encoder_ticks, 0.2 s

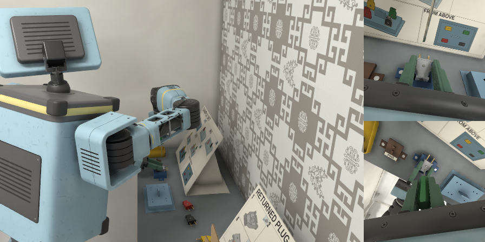R joints 105 10 -94 70 -86 88 -115, 534 -30 184, 0 0 -100, -9 -100 0, 18. L joints 29 8 -33 94 -138 40 -27, 520 -30 48, 57 -72 -38, -79 -62 -1, 29. Torso joints 499. Base. Camera -632 -897 812, 79 51 -35, 55 -84 1
3239,2160,976,2840,1066,3044,736,18,2381,2142,1677,3116,479,2507,1736,29,499,0,0,2048

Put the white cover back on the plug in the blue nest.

3239,2160,977,2840,1067,3044,735,0,2381,2143,1677,3115,480,2505,1735,39,499,0,0,2048
